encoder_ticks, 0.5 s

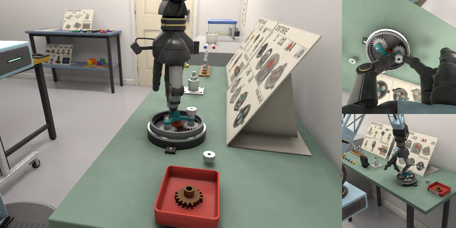R joints 3 31 16 116 -15 35 -82, 634 79 86, -1 0 -100, -25 97 1, 18, tips 0 -22 175, 30 110 169, 0 19 177, -30 112 167. Torso joints 471. Camera 681 -533 313, -7 91 -40, 100 8 1
2087,2406,2226,3364,1875,2449,1114,18,0,-22,175,30,110,169,0,19,177,-30,112,167,471

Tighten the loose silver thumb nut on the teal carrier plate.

1982,2398,2098,3362,1992,2441,1532,3,0,7,161,30,101,174,0,-25,152,-30,107,171,471
